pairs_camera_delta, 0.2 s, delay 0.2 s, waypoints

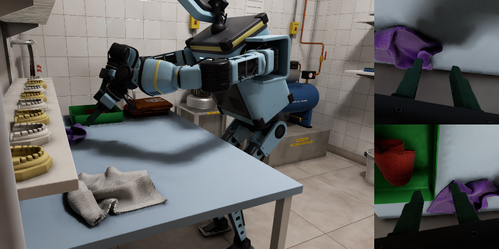R -371 -125 1245, -35 94 -2, 65 23 -72, 40. L -348 -14 1006, -68 72 10, 16 28 -95, 40. Base. Camera 1129, 3 -96 -28

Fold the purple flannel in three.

R: position x=-36 y=+50 z=-49 rotation rx=-7.2 ry=-2.6 rz=+7.8 | L: position x=+1 y=+0 z=+0 rotation rx=+0.0 ry=-0.1 rz=-0.1 | base forward=+0 left=+0 turn_left=+0.0
